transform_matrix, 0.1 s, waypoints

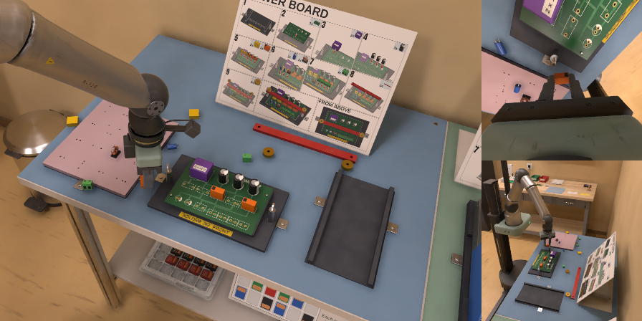R 452 -244 35, -6 8 -100, -81 -58 0, 28. Base. Camera -4 -616 760, 61 22 -76, 40 -91 6
matrix: 0.582 -0.811 -0.056 0.452 -0.807 -0.585 0.080 -0.244 -0.097 -0.002 -0.995 0.035; gripper: 0.028
base: 0.000 0.000 0.000

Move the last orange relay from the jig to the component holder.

matrix: 0.575 -0.815 -0.067 0.452 -0.811 -0.579 0.085 -0.244 -0.108 0.005 -0.994 0.070; gripper: 0.000
base: 0.000 0.001 0.000
